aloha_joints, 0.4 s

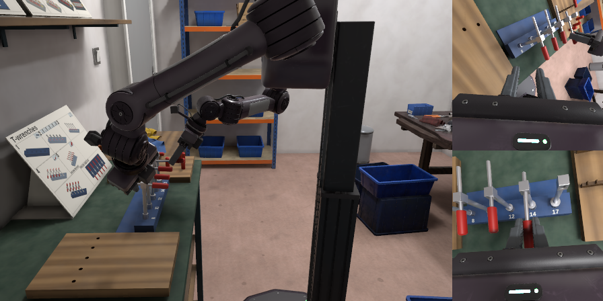R joints 4 15 -60 108 34 -67 21, 419 38 141, 55 19 -82, 17 -98 -11, 14. L joints 82 93 -110 99 -41 38 82, 396 366 217, 22 -69 -69, -40 -71 58, 27. Torso joints 916. Base. Camera 71 1086 568, 15 -93 -34, -99 -16 -1
[1.429, 1.626, -1.923, 1.734, -0.721, 0.660, 1.435, 0.24, 0.070, 0.266, -1.049, 1.884, 0.596, -1.164, 0.358, 0.13, 0.916, 0.000, 0.000, 0.000]

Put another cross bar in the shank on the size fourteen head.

[1.429, 1.629, -1.923, 1.737, -0.721, 0.659, 1.435, 0.24, 0.076, 0.195, -0.954, 1.815, 0.496, -1.151, 0.356, 0.00, 0.916, 0.000, 0.000, 0.000]
